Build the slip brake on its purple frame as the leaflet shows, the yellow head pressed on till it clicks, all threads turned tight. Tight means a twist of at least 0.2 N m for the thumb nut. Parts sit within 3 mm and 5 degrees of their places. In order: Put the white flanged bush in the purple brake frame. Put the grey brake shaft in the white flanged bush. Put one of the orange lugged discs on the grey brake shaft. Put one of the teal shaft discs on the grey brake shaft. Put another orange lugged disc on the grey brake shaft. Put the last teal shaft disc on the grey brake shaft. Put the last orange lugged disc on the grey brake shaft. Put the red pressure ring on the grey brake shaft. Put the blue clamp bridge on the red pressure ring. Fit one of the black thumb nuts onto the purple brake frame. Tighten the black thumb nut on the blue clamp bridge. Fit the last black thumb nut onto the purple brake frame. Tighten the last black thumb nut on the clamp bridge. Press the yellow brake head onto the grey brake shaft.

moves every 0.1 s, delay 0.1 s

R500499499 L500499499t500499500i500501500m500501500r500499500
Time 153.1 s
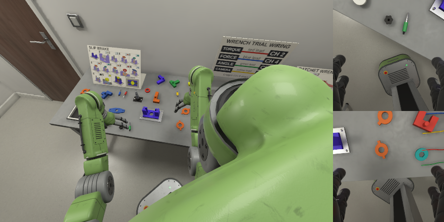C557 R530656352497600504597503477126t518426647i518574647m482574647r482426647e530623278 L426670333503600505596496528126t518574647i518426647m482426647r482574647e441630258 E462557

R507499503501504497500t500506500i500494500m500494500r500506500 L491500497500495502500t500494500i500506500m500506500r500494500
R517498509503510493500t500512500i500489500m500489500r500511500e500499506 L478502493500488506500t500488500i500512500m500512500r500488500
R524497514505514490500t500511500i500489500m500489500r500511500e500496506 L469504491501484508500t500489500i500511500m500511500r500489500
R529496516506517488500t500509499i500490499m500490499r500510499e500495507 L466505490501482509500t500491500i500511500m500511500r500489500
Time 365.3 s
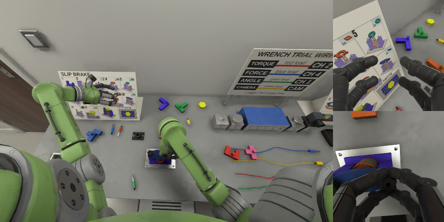C557 R503667298500600500599500483000t519496646i518505645m482507646r482494646e549631242 L433633362557564552568500427032t519524646i518476647m482476647r482524647e438610266 E502557

R501498499500549500500
R501498499500553500500t499507497i500489495m500487494r500514494
R501498499501554500500t499508496i500488494m500485493r500515493
R501498499501554500500t499509496i500487493r500516492
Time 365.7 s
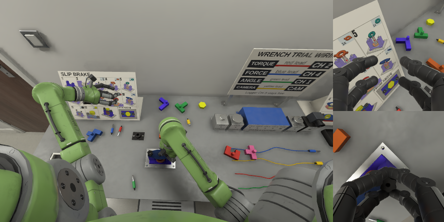C557 R503667298500600500562500421000t519496646i518504645m482507646r482495646e550627241 L433633362557564552568500427032t519524646i518476647m482476647r482524647e438610266 E502557

R501499499500554501500m500484493
R501499499500554501500
R501498499500554500500i500486493
R501498499500553500500t499509495e501494499
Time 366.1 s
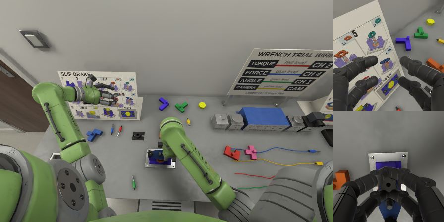C557 R503667298500600500485500401000t519497646i518504645m482504645r482497645e551622240 L433633362557564552568500427032t519524646i518476647m482476647r482524647e438610266 E502557

R501498499500553500500e500499500
R501498499500554500500e500500500
R501498499500554500500r500514492e500500500
R501498499500554501500
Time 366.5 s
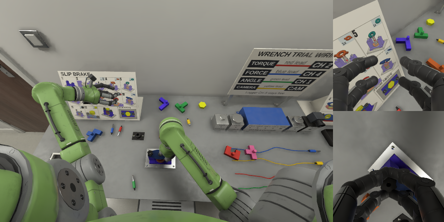C557 R503666298500600500418500442000t519497645i518504645m482504645r482497645e552620240 L433632362557564552568500427032t519524646i518476647m482476647r482524647e438610266 E502557

R501498499500554501500e501498499
R501498499500554500500r500514493e500502500 Le500497500
R501498499500554500500e500502500
R501498499500554500500e500500500
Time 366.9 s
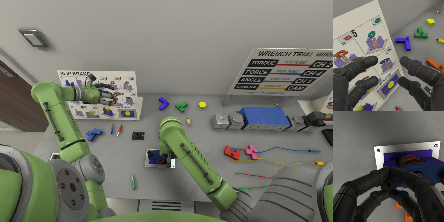C557 R503666298500600500402500519000t519497645i518504645m482504645r482497645e552620240 L433632362557564552568500427032t519524646i518476647m482476647r482524647e438610265 E502557

R501498499500554500500e500500500
R501498499500554500500
R501498499500554500500e500497499
R501498499500554500500e500503500 Le500501501
